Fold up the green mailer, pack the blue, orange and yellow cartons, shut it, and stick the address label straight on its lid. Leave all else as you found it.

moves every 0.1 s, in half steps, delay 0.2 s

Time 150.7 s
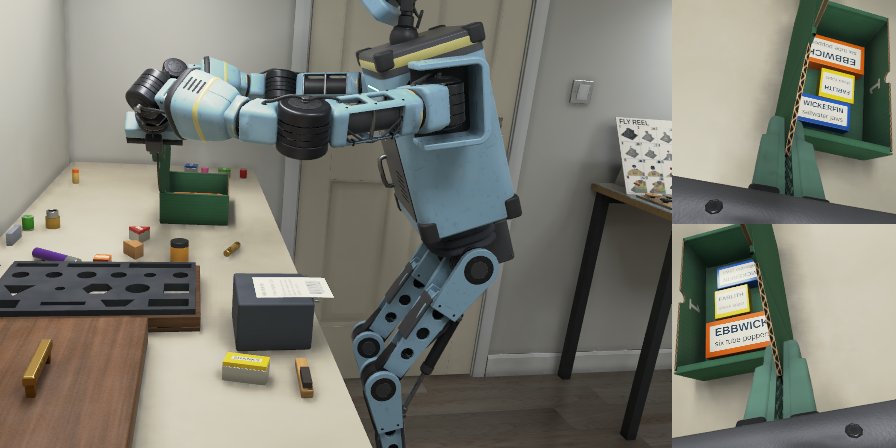C516 R396570656513571430402501482002e463535712 L408570584488571570598498518002e489537525

R516500503502542498500 L513500504500458500500
R518500499502550498500 L515502507498450500500
R519500497502554498500 L515502507498446500500e533474463
R519500495502554498500 L515502509498446500500
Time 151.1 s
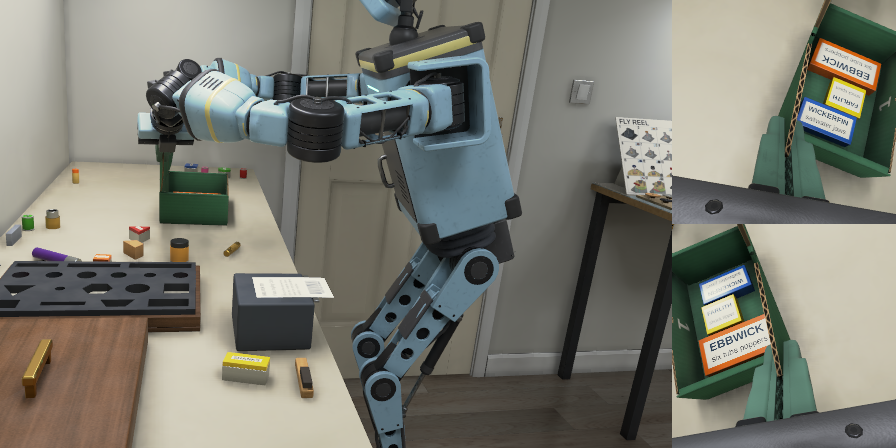C516 R397570656496571430400500505002e468539729 L411570585472571565592499540002e495537516

R517500495502552498500 L512502510498448498500e510488488
R515500492503552496500 L510504512498450498500e500514502
R514500490503552496500e505490509 L510504512498448498500e491532515
R514500488503552496500e499514494 L508504513498448498500e482542525
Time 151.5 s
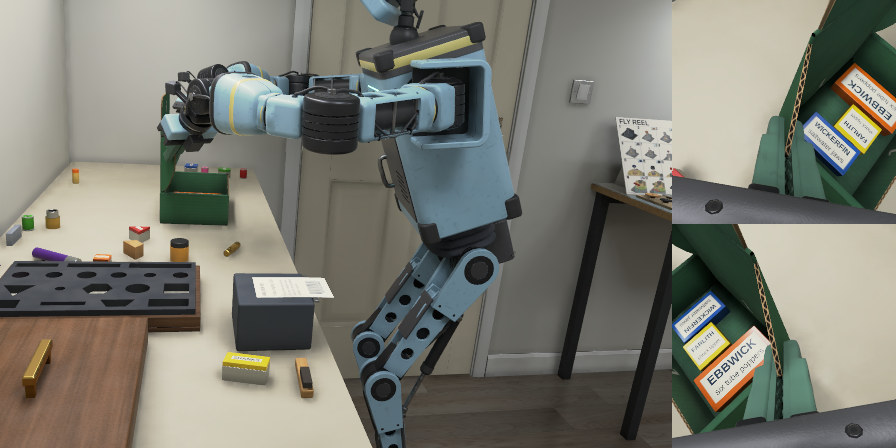C516 R402570655468571437410500545002e475538742 L414570587448571549568500573002e501532510

R513504486501556496500e492530478 L505504517498442498500e467536539
R513504484501562496500e480526462 L505506519498436498500
R511502482500566498500e473516447 L503506521500434500500
R509502481500564500500e468512436 L503506519500436502500
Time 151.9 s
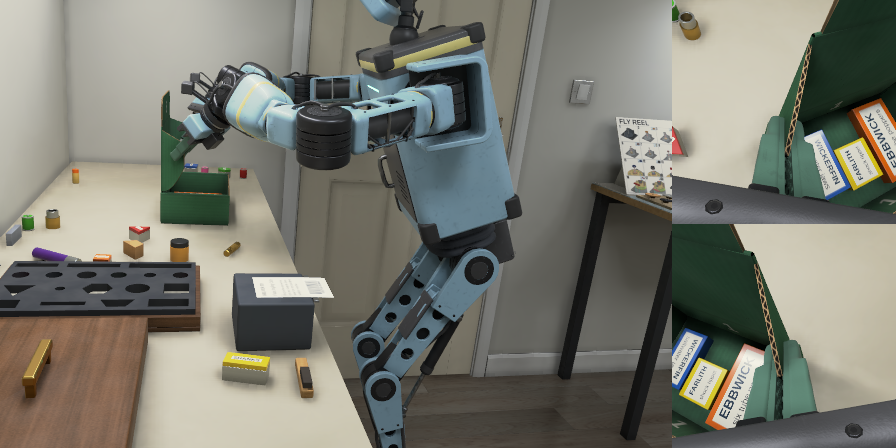C516 R405570653445571455436500577002e475540742 L416570590433571524533500594002e497540515

R509506483497556504500e472514436 L503508519499442506500
R513508486496548510500e481518444 L505510517500450512500
R515510492495532517500e493522468 L510514512499468518500
R518514499494516523500 L515518505496484526500
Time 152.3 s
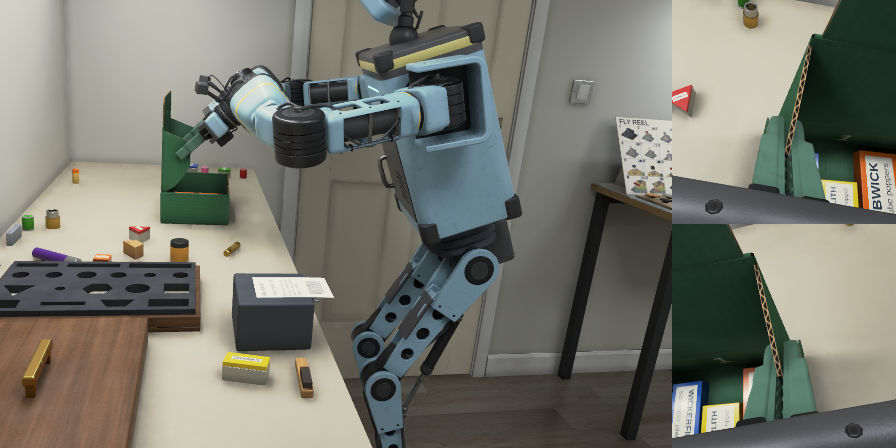C516 R407570649428568485479500598002e470543730 L417570595427568490486500599002e486542530

R522518504493506531500 L522522502495494532500
R523522506492502535500 L522526502492498535500
R521524506492500537500 L520530499492498537500
R519526505492500537500e522540512 L520530499492498537500
